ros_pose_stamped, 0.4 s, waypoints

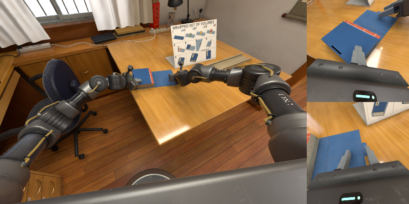R 767 -240 23, 82 0 -57, 3 -100 4, 45. L 709 10 55, 62 -58 -53, -78 -55 -31, 0. Base. Camera 124 -9 543, 62 -8 -78, -13 -99 0
right_pose: {position: {x: 0.7665, y: -0.2399, z: 0.0233}, orientation: {x: 0.886, y: 0.022, z: 0.463, w: 0.012}}
right_gripper: {position: 0.0454}
left_pose: {position: {x: 0.7088, y: 0.0101, z: 0.0548}, orientation: {x: 0.739, y: -0.468, z: 0.476, w: 0.088}}
left_gripper: {position: 0.0000}
base: {forward: 0.0000, left: 0.0000, turn_left: 0.000}

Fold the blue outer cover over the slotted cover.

right_pose: {position: {x: 0.7346, y: -0.2428, z: 0.0219}, orientation: {x: 0.886, y: -0.008, z: 0.461, w: -0.053}}
left_pose: {position: {x: 0.7094, y: 0.0095, z: 0.0466}, orientation: {x: 0.743, y: -0.471, z: 0.468, w: 0.087}}
